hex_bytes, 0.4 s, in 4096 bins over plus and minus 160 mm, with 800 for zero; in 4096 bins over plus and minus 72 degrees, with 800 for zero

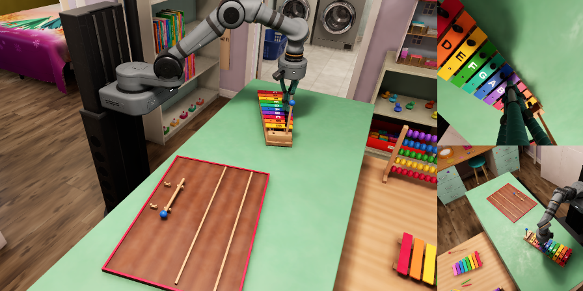R 282 595 1102, 2 100 0, 100 -2 -9, 2. Base. Camera 665, 1 58 81, 100 -2 0

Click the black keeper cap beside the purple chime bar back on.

80180C7BC800800800FEF800800800
